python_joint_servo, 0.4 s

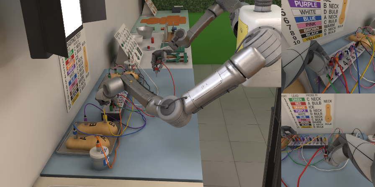R joints 13 99 -54 112 -41 -1 174, 510 -409 154, 15 56 -82, 97 -26 0, 1, tips 17 39 134, 18 63 135, 7 48 68, -11 47 60. L joints 49 11 -44 72 50 -49 39, 721 -119 80, -20 -54 -81, -93 36 0, 15, tips 15 -28 134, 16 -71 135, 7 -47 79, -11 -44 72. Torso joints 806. Base. Camera 356 1358 801, 13 -90 -41, -99 -12 -5
right.servo_j([0.233, 1.725, -0.940, 1.953, -0.715, -0.016, 3.030])
right.gripper.move(0.001)
right.move_thumb(0.017, 0.039, 0.134)
right.move_index(0.018, 0.063, 0.135)
right.move_middle(0.007, 0.048, 0.068)
right.move_ring(-0.011, 0.047, 0.060)
left.servo_j([0.854, 0.199, -0.766, 1.265, 0.875, -0.855, 0.687])
left.gripper.move(0.015)
left.move_thumb(0.015, -0.028, 0.134)
left.move_index(0.016, -0.071, 0.135)
left.move_middle(0.007, -0.047, 0.079)
left.move_ring(-0.011, -0.044, 0.072)
torso.move(0.806)
base.move(0.000, 0.000, 0.000)

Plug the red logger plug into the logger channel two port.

right.servo_j([0.746, 1.710, -1.494, 2.155, -0.279, -0.290, 2.649])
right.gripper.move(0.000)
right.move_thumb(0.023, 0.060, 0.126)
right.move_index(0.021, 0.042, 0.126)
right.move_ring(-0.012, 0.046, 0.060)
left.servo_j([0.875, 0.260, -0.734, 1.370, 0.893, -0.945, 0.729])
left.move_middle(0.007, -0.047, 0.080)
left.move_ring(-0.011, -0.044, 0.071)
torso.move(0.805)
base.move(0.000, 0.000, -0.001)
